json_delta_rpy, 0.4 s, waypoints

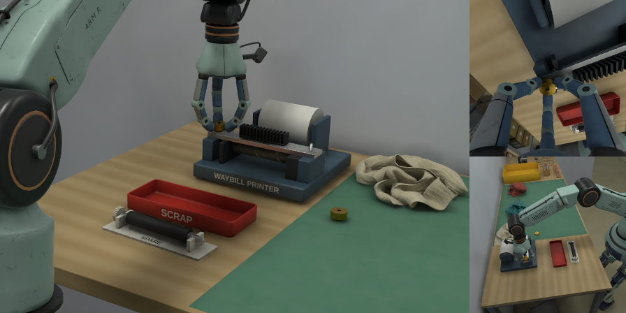R 604 -124 96, -2 0 -100, -95 -31 2, 22, tips 0 -19 147, 16 11 147, -17 9 147. Base. Camera -737 -372 519, 93 15 -34, 17 -98 4

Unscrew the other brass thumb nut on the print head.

{"arm": {"position": {"x": 0.0, "y": 0.1, "z": 0.5}, "rotation": {"roll": 0.9, "pitch": 0.0, "yaw": 50.7}, "grip": 0.04, "thumb": {"thumb_x": 0.0, "thumb_y": 16.0, "thumb_z": -8.0}, "index": {"index_x": -18.1, "index_y": -13.4, "index_z": -12.1}, "middle": {"middle_x": 20.0, "middle_y": -11.2, "middle_z": -11.9}}, "base": {"forward": -0.2, "left": 0.0, "turn_left": 0.0}}
